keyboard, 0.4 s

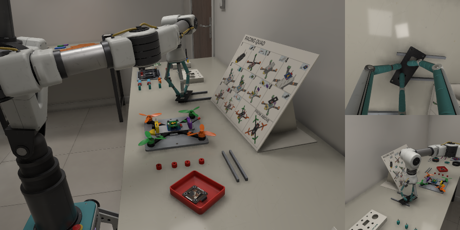R 7 401 1083, 6 100 -2, 95 -6 -30, 23, tips 0 -10 198, 20 10 199, -20 10 199. Base. Camera 428, -3 42 91, 100 8 0

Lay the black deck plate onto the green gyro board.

> a4 r35 s32 e10 x15
